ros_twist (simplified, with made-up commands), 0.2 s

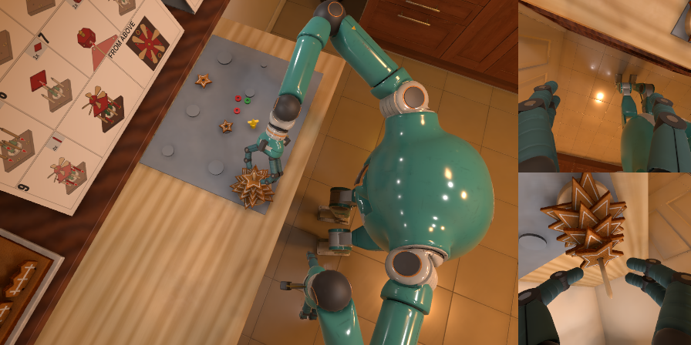R 488 -10 157, 28 60 -75, -74 63 23, 57, tips 0 -37 136, 12 37 136, -12 36 136. L 325 296 229, 1 1 -100, 0 -100 -1, 126, tips 0 75 145, 12 -74 147, -12 -74 147. Base. Camera 468 273 1058, 1 -31 -95, -100 -10 2

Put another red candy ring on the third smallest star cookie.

right_twist: {linear: {x: -0.021, y: -0.052, z: 0.022}, angular: {x: 0.00, y: 0.00, z: 0.04}}
right_gripper: {position: 0.048}
right_thumb: {thumb_x: 0.000, thumb_y: 0.019, thumb_z: -0.030}
right_index: {index_x: 0.000, index_y: -0.030, index_z: -0.032}
right_middle: {middle_x: 0.000, middle_y: -0.020, middle_z: -0.029}
left_twist: {linear: {x: 0.000, y: 0.000, z: 0.000}, angular: {x: 0.00, y: 0.00, z: 0.00}}
left_gripper: {position: 0.126}
left_thumb: {thumb_x: 0.000, thumb_y: 0.000, thumb_z: 0.000}
left_index: {index_x: 0.000, index_y: 0.000, index_z: 0.000}
left_middle: {middle_x: 0.000, middle_y: 0.000, middle_z: 0.000}
cmd_vel: {linear: {x: 0.000, y: 0.000}, angular: {z: 0.00}}
